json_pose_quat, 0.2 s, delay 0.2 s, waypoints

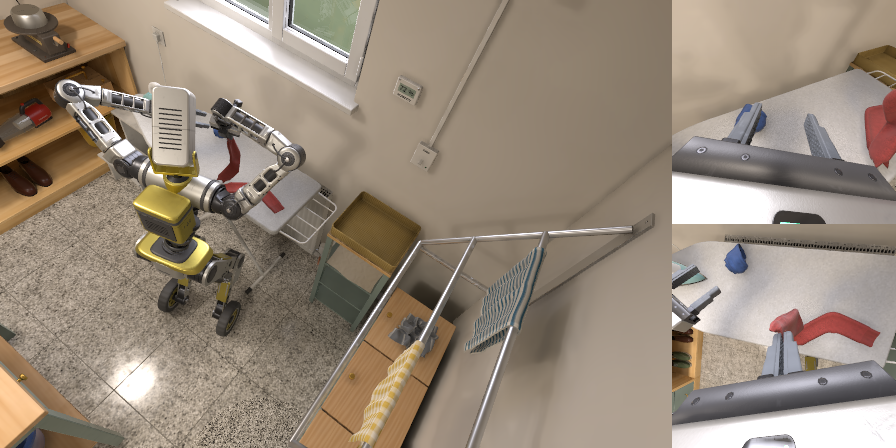R 294 -67 1169, 37 14 -92, 14 -99 -9, 3. L 437 142 1058, 63 -64 -44, -75 -65 -14, 60. Base. Camera -681 -676 2195, 60 6 -80, 33 -93 18
{"right": {"position": [0.294, -0.067, 1.169], "rotation": [0.059, -0.977, -0.060, -0.194], "gripper": 0.003}, "left": {"position": [0.437, 0.142, 1.058], "rotation": [0.165, 0.755, -0.386, 0.504], "gripper": 0.060}, "base": [0.000, 0.000, 0.000]}

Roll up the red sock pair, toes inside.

{"right": {"position": [0.289, -0.080, 1.158], "rotation": [0.059, -0.977, -0.060, -0.195], "gripper": 0.000}, "left": {"rotation": [0.169, 0.755, -0.384, 0.504]}}
